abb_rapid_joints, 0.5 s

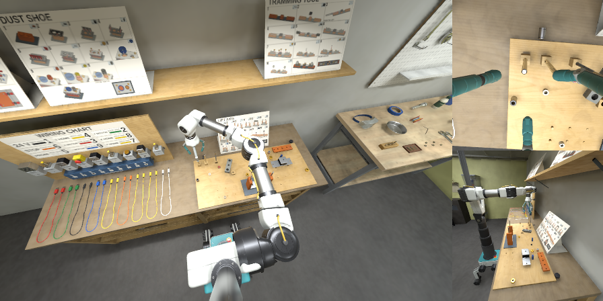R joints 94 8 -90 57 -87 92 -14, 613 67 203, -1 0 -100, -44 -90 1, 81, tips 0 -48 200, 40 23 200, -41 23 200. Torso joints 433. Base. Camera 53 -18 1085, 53 -11 -84, -21 -98 0
MoveAbsJ [93.6,7.9,-90.3,57.3,-87.2,92.3,-14.5], vmax, fine, tool0;
g_MoveTo 81.1;
Set_thumb [0.0,-47.6,199.9];
Set_index [40.2,22.8,199.7];
Set_middle [-40.8,23.5,199.8];
Set_torso [433.0];
Set_base [0.0,0.0,0.0];

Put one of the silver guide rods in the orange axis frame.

MoveAbsJ [93.5,5.9,-90.5,53.7,-87.7,91.7,-16.6], vmax, fine, tool0;
g_MoveTo 34.6;
Set_thumb [0.0,-22.1,200.0];
Set_index [18.7,10.9,199.8];
Set_middle [-19.7,11.7,199.8];
Set_base [0.1,0.2,0.0];
